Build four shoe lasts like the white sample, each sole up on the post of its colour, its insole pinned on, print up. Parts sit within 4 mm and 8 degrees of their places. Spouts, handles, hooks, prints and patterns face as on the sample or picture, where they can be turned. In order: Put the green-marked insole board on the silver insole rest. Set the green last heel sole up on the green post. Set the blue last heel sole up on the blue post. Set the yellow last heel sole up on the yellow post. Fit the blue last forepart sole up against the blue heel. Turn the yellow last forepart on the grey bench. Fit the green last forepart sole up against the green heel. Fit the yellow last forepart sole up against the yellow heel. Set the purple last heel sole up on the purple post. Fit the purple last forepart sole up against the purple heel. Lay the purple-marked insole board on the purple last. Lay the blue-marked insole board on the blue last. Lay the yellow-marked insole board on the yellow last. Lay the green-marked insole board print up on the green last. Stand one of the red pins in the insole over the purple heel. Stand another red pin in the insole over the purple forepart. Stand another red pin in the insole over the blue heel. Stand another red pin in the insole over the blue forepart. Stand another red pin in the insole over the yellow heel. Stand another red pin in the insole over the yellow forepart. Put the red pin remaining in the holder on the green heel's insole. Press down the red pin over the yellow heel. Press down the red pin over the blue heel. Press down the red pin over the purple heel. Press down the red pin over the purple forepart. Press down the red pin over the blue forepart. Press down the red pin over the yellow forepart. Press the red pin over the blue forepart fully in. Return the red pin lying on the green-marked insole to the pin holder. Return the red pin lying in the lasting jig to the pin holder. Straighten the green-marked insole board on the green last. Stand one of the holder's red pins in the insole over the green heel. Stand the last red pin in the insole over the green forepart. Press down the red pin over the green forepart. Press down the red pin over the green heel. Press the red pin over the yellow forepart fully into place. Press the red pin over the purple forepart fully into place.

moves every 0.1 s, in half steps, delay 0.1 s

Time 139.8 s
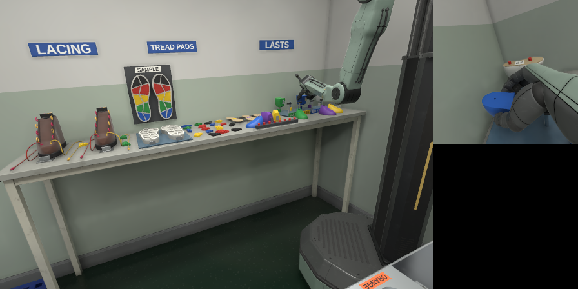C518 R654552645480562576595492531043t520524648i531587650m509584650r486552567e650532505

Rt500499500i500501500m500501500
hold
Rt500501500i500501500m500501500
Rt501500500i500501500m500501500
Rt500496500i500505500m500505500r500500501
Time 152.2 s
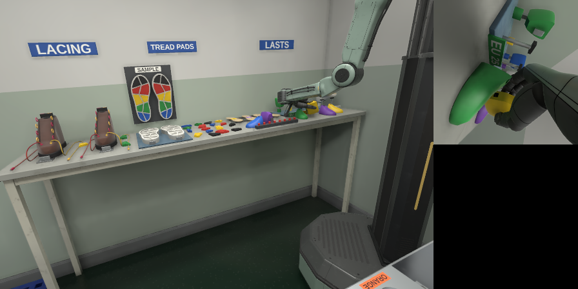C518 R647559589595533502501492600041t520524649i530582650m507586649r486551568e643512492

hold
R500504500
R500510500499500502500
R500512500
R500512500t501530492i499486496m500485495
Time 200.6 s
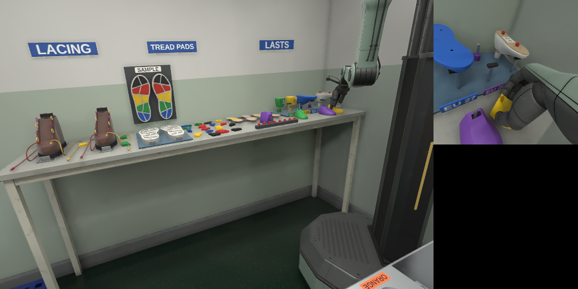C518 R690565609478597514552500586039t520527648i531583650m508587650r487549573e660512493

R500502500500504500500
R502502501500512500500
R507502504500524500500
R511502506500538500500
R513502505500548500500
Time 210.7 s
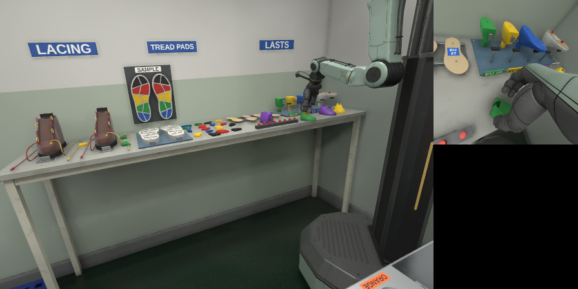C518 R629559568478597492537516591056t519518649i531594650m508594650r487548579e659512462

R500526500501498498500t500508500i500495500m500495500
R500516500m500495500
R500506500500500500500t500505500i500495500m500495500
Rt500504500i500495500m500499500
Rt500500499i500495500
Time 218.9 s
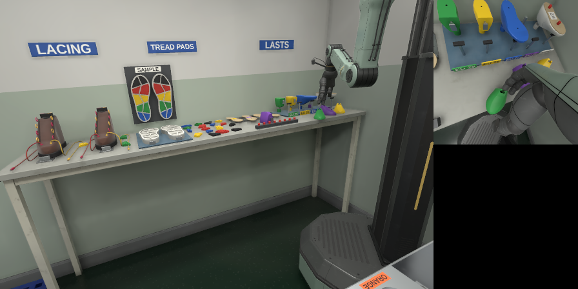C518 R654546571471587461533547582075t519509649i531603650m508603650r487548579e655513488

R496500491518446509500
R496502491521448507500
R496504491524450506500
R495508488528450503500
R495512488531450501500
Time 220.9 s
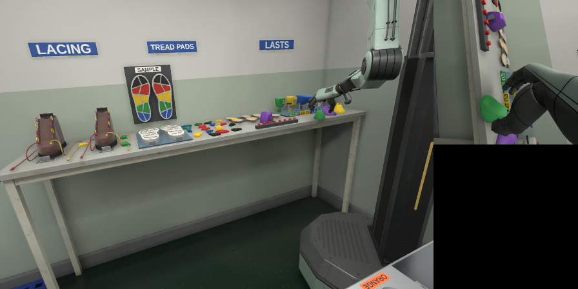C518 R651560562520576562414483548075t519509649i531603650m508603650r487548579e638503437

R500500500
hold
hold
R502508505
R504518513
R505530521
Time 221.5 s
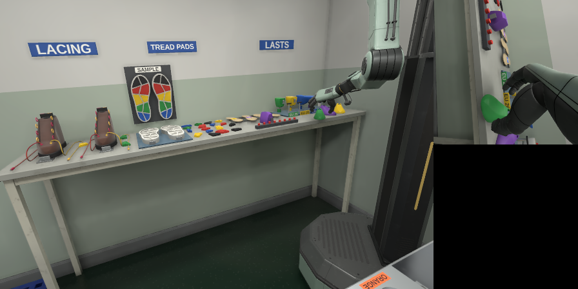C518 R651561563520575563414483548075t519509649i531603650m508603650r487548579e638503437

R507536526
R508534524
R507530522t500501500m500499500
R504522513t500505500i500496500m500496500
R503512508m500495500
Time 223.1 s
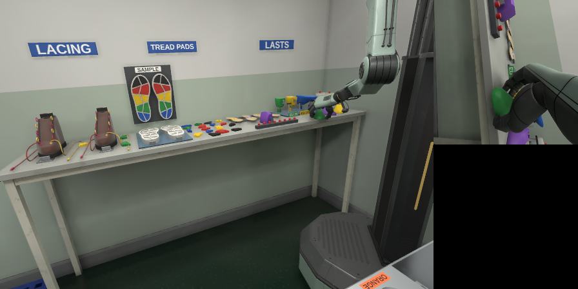C518 R653571570520575563414483548058t520518649i530596650m508594650r487548577e642507445

R500498500r500500497
R500492500r500500497
R498486504r500501497
R496484507r500501497
R493488517
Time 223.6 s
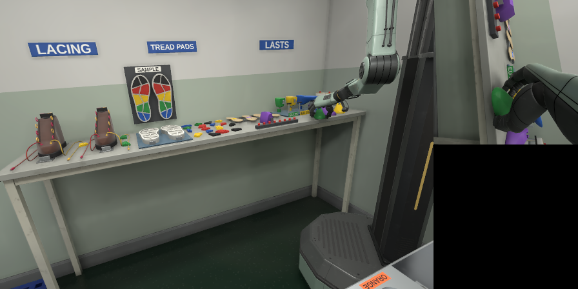C518 R653570570520576562414483548057t520518649i531595650m508593650r487549572e642507445

R491490527r500501497
R488492528
R490494524
R494496515r500502499
hold
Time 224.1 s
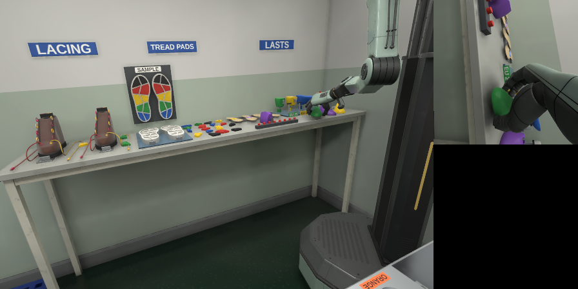C518 R651567576520576562414484548057t520518649i531595650m508593650r487550568e646509448

hold
R501484498
R500472500499500502500
R499470502495504504500
R498476504488508510500
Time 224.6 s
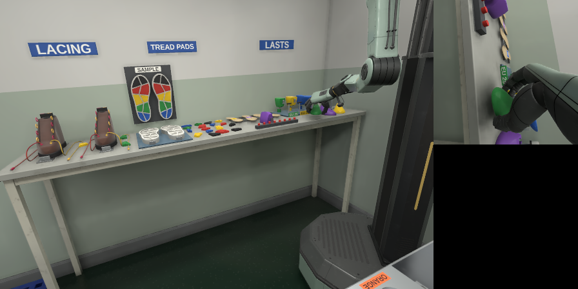C518 R650564577520576562414483548057t520518649i531595650m508593650r487552567e646509448

R495482506478514520500
R493488510468518526500
R494494512464522531500
R493494514460524533500
R494494512459526535500
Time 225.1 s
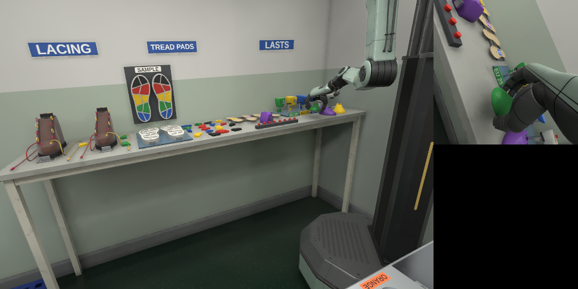C518 R649561578511591541426480564057t520518649i531595650m508593650r487552567e649511455

R494494512459526535500
R494496512459526535500
R495496513459526535500
R496498512459524535500
R496498512461524536500
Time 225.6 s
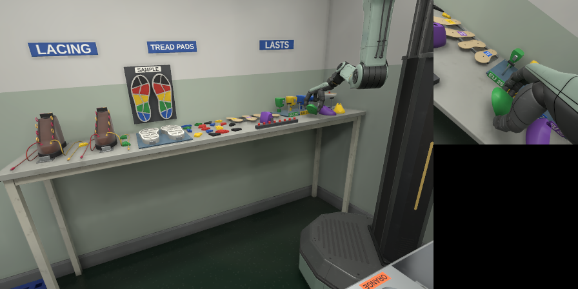C518 R646560580487599507447487584057t520518649i531595650m508593650r487552567e652513472

R496498512462526534500
R494500511460526533500t502521496
R495502509460524533500
R495502509463524532500
R496502507467520528500
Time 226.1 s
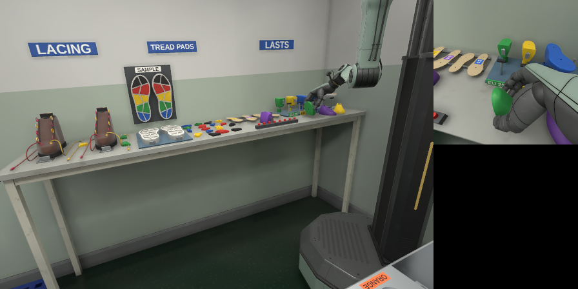C518 R643559581453585478470508595057t520518649i531595650m508593650r487552567e657513486

R497502505475516521500
R499510502485510512500
R500516500
R500512500
R500504500500500500500
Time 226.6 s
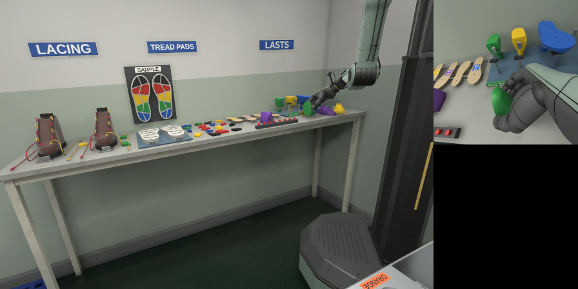C518 R642561582433567468481527594057t520518648i531595650m508593650r487552567e659512492

hold
hold
R500504500
R500510500
R500510500500502500500
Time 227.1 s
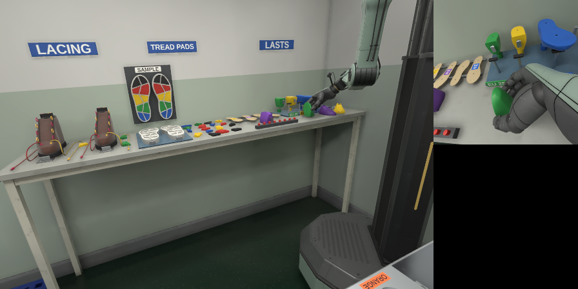C518 R642562582433566468481527594057t520518648i531595650m508593650r487552567e659512492

R500510500t502516498i499492499m500492498
R498508499t501505500i500497500m500497500
R500504500t500499500i500501500m500501500
R500502500
Ri500501500m500501500
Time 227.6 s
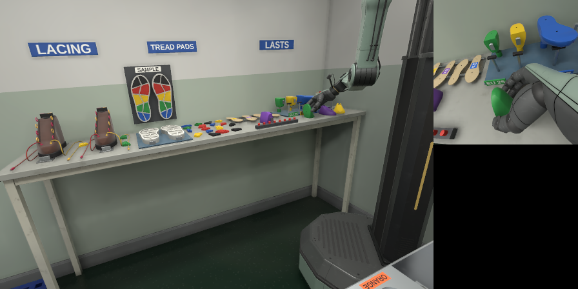C518 R641565582432566468481527595060t520515649i531596650m508594650r487552567e659512492

Rt500500499i500501500m500501500
Rt500498500i500503500m500503500
Rt500494500i500506500m500508500r500498503
Rm500506500r500497507
Rt500497500i500502500r500497508
Rr500499507
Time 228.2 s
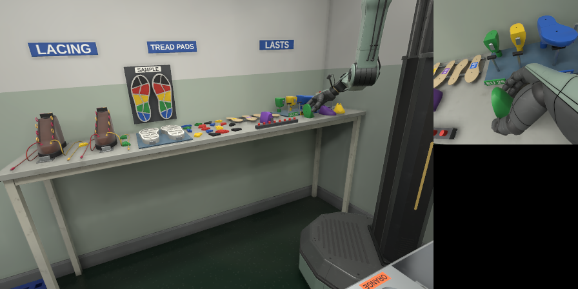C518 R641565582432566468482527595072t520511648i531602650m508601650r487550571e659512492

R500500500503500499500r500500505
R498498499504498493500
R496496498505496487500r500500502
R494492499509492475500
R492492498513490462500
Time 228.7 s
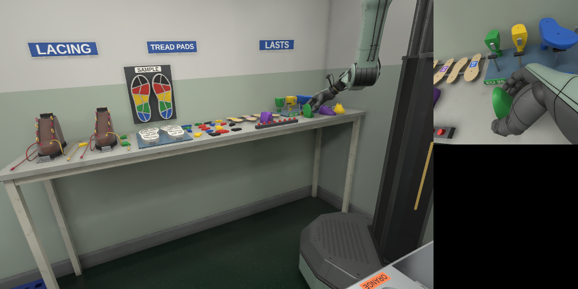C518 R641565582435569469481525595073t520510648i531602650m508601650r487549579e659512490

R490492497515488454500
R488490496518486448500
R487492495519484447500
R487494495519484447500
R488494496519484447500
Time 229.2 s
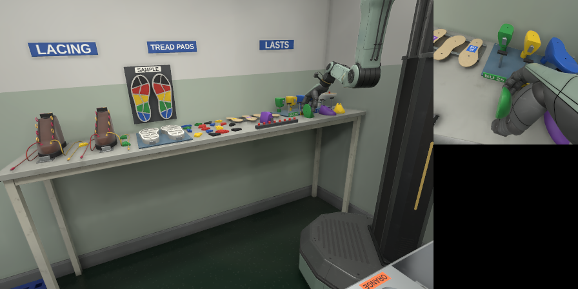C518 R640563582477594476480520596073t520510648i531602650m508601650r487549579e655513482

R488496496518484448500
R487498495518484448500
R488500494519484447500
R489500494519486447500
R489502494519486447500
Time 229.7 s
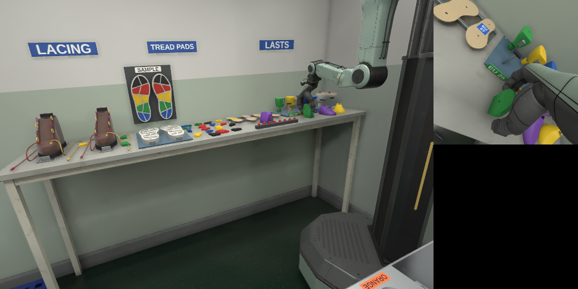C518 R639562581530595494474515595073t520510648i531602650m508601650r487549579e655513475

R489504494519484447500
R492504494519484447500
R492508494519484447500
R492516494516486448500
R494526495516486452500
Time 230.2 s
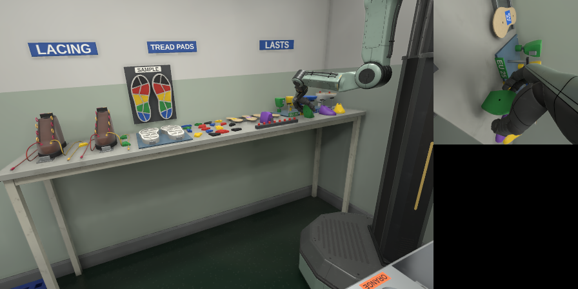C518 R638562581572568516467513594073t520510648i531602650m508601650r487549579e657513473

R496532498514488460500
R498528499510492472500
R498516499505494482500
R499508497502498492500
hold
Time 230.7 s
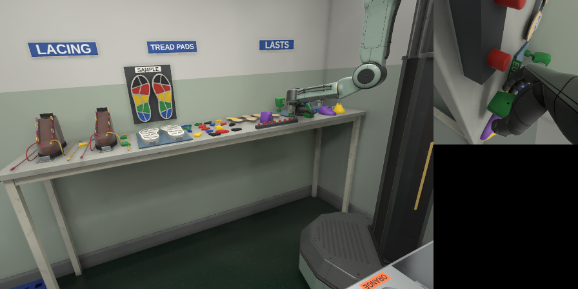C518 R638567581587539529463514592073t520510648i531602650m508601650r487549579e656513476

hold
hold
R500500500500498500500t500505501i500497500m500496500
Rt500506501i500496500m500495500
Rt499505500i500495500m500495500
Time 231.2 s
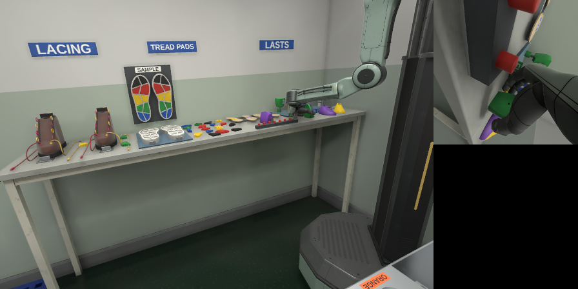C518 R638568580588537531462514592068t520512649i531600650m508599650r487549579e656513476

Rt499503500i500495500m500494500
Rt500503500i500495500m500494500
Rt500499500i500495500m500499500
Ri500495500
Ri500494500m500501499
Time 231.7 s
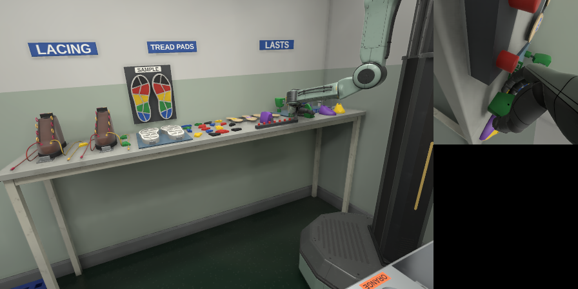C518 R638568580588537531462514591060t519515649i531593650m508595651r487549579e656513476

Ri500498500
Rt501515498i499494499m500492498r500500499
Rt502530495i498488497m499485497r500500496
Rt503540491i498482496m499481495
R500498500i498481496r500500496
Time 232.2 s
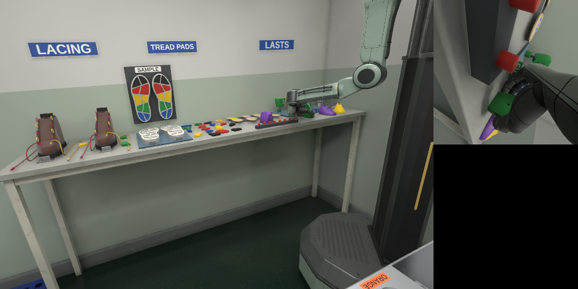C518 R638568580588537531462514592055t520517649i531590650m508593649r487549577e656513476

R500486500t502539491i498479496m500481495r500500497
R499472502r500500497
R497464505502504505500r500501497
R495460509505510512500
R490460519509518523500t503540490r500501497
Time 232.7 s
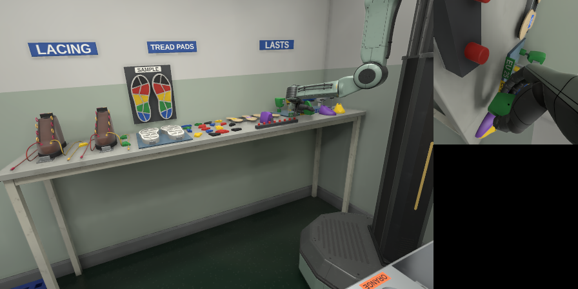C518 R637562581587539529464512592054t519517649i531589650m509592649r487549572e656513475

R485460528513524532500
R482458534516530538500t504540490r500501497
R482456534517532541500
R482456534519532541500
R483456532517532541500
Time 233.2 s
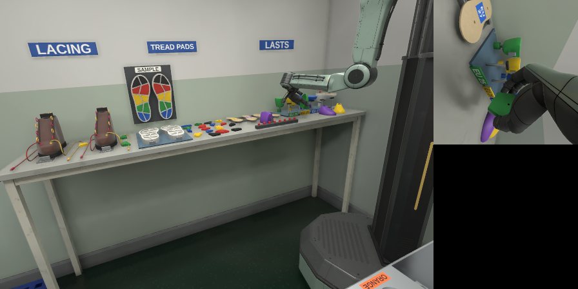C518 R633551589575564515488490599054t519517649i531589650m509592650r487551568e650513482

R483456532517532541500
R482458534519532541500
R482458534519532541500
R486458531517532541500
R486458531517532541500
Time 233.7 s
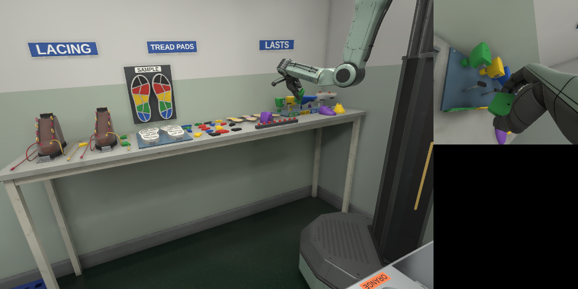C518 R627541598548587509526476593054t519517649i531589650m509592650r487551568e644512492

R486460531519532541500
R486464531519532541500
R485472528517532541500
R485482528517532541500
R485494528519532541500
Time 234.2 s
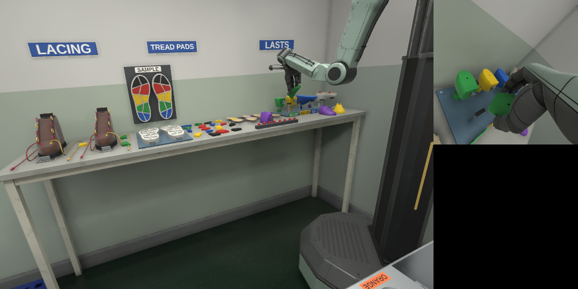C518 R621532606513598516563479575054t519517649i531589650m509592650r487551568e640510501

R486502527517530541500
R487506525517530541500
R489508521514526534500
R491510518510518523500
R493514514507510513500
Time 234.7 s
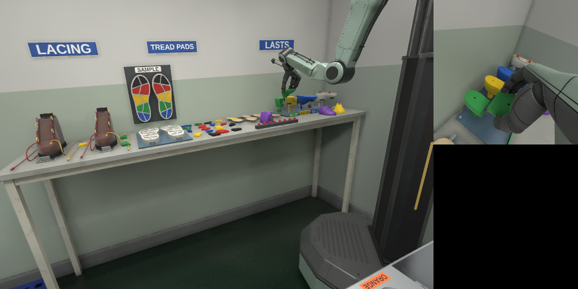C518 R617534614485594531585496553054t519517649i531589650m509592650r487551568e640509504

R493518510
R497512505
R499502502500500500500
hold
hold
R502502501503500506500
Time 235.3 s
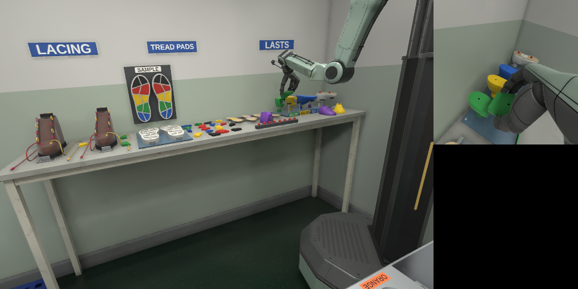C518 R615536616483593533586498550054t519517649i531589650m509592650r487551568e640508505

R503506504504500509500
R503508504504500509500
R503508504504500509500
R502510501
R500510500
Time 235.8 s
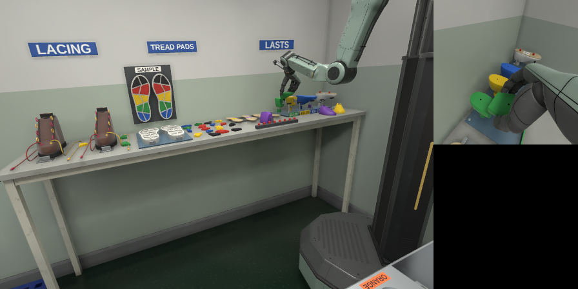C518 R616538617476590536586503550054t519517649i531589650m509592650r487551568e642509503

R499512502
R498514504
R497516505
R496518507
hold
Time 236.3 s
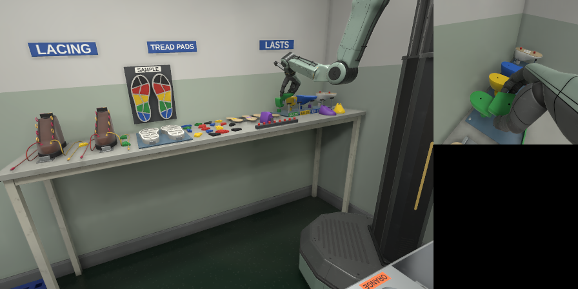C518 R616540617475590537586503550054t519517649i531589650m509592650r487551568e642509502

Rt505536491i498480495m499482495r500501499
hold
hold
R500500500
hold
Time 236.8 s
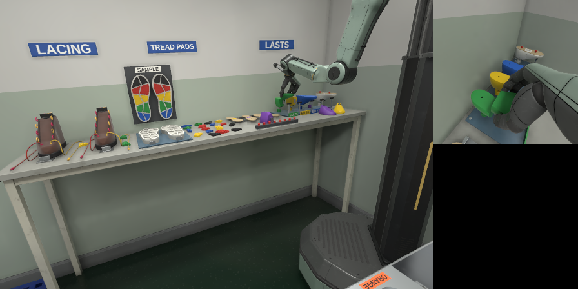C518 R615542618476590536586503550048t520521648i531587650m508589649r487552567e642509503

R501498498
R501492498
R501488498
R502488496
R502490496t502535491m499484495
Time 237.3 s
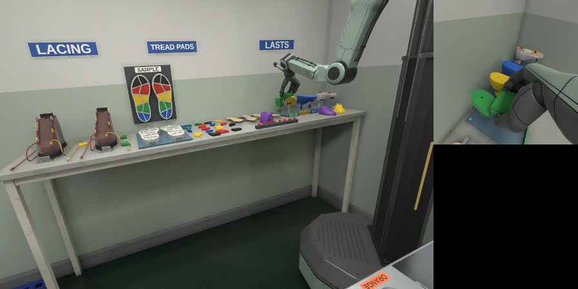C518 R615541618476590536586503550048t521521648i531587650m508589649r487552567e642509503

hold
hold
hold
R498498499500504496500
R497498501500508491500
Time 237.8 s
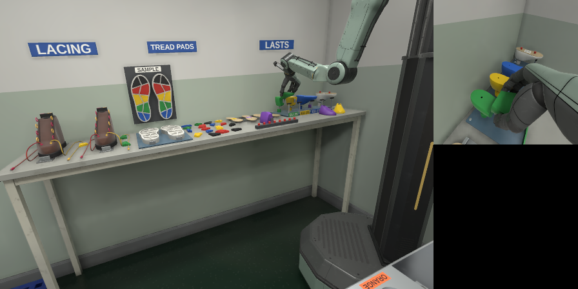C518 R615540618476590537587503550048t520521648i531587650m508589649r487552567e642509503

R495498502501510489500
R496502503500508491500
R497506501498504495500
R500508500
R499510502
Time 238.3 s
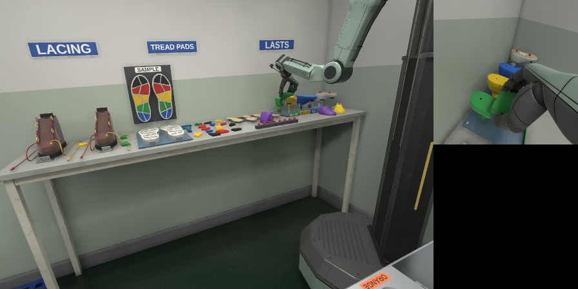C518 R615541618485591538590496544048t520521648i531587650m508589649r487552567e638508506

R501508503
R499506502
hold
hold
hold
hold
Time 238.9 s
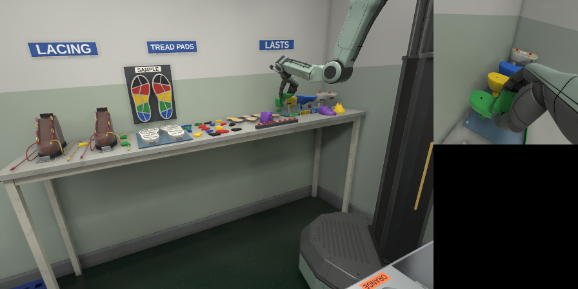C518 R615543619485592538590496544045t519522648i531586650m508587649r487552567e638508506

R500502500t502525495i498487497m500489497
R500500500t501509499i499496499m500496499
R500498500t500499500i500501500m500501500
hold
Ri500501500m500501500
Rt501500500
Rt500498500i500503500m500503500
Rt500494500i500508500m500507500r500499504
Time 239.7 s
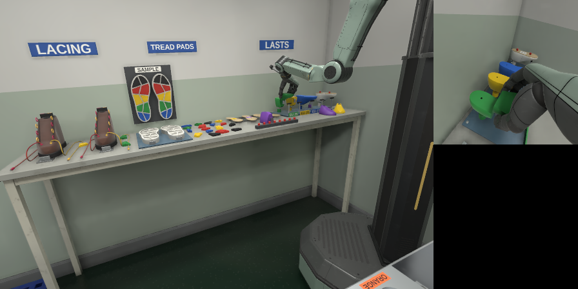C518 R615543619485592538590496544050t519519648i531588650m508590649r487552567e638508506

Rt500491500i500511500m500511500r500497507
Ri500510500m500509500r500497509
Rr500498507
Rt500499500r500500505
R500496500r500500503
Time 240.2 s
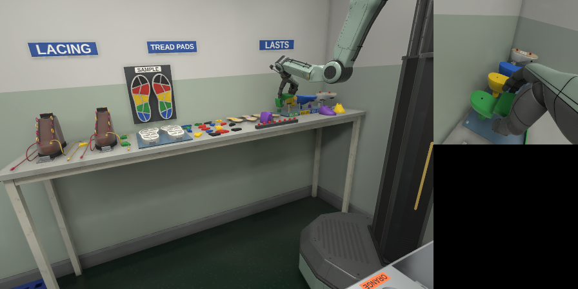C518 R615543619485591538590496544071t519511648i531600650m508601649r487548577e638508506

R500484500r500500502
R500468500
R500452500
R502446501499502497500
R509460505494504490500
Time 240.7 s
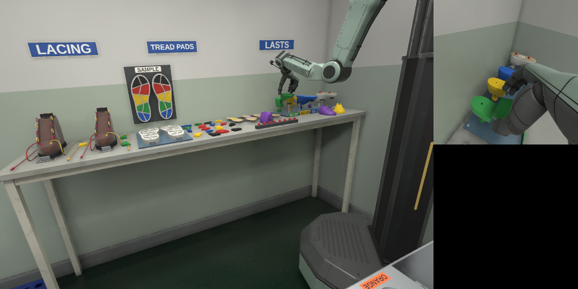C518 R615536619485591538590496544071t519511648i531601650m508601649r487548579e638508507

R519480512489508483500
R527490521483514476500
R533492524479516471500
R528496519482514475500
R520502513487510482500
